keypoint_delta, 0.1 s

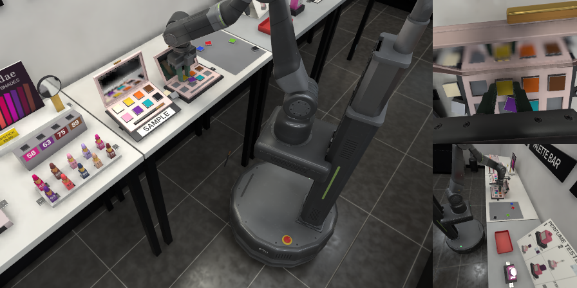R -121 818 1044, 0 100 0, 65 0 76, 28. Camera 1708, 1 77 64, 100 -1 0

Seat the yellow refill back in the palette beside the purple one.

R500500500503500503497500497
